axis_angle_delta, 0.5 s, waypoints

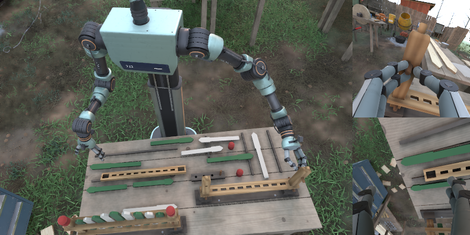R 427 -308 179, 20 -14 -97, -2 99 -14, 126, tips 0 -75 146, 12 74 147, -12 74 147. L 355 750 229, 94 28 -19, 32 -91 24, 6, tips 0 12 146, 12 -13 147, -12 -9 146. Base. Camera 871 345 1323, -54 -17 -82, -18 98 -8

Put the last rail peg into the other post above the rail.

right rotation: 0.58 -0.81 0.00 0.1
left position: -0.1 0.0 0.0; gripper: 2.5; thumb: 0.0 0.9 0.0; index: 0.0 -0.7 0.0; middle: 0.0 -1.1 0.0
